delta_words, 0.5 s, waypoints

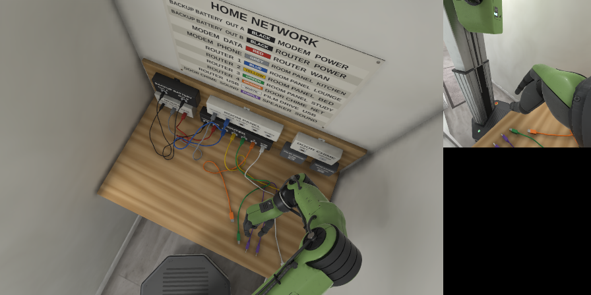R 98 976 33, -13 84 -53, -98 -18 -3, 11, tips 15 28 125, 15 65 125, 7 43 74, -10 40 66. Base. Camera 2063, -1 95 31, 100 1 0

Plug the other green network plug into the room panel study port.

R left 1 down 126 away 1 tipaway 0 open 1t500500499i500500500m500500499r500500500 B500500500
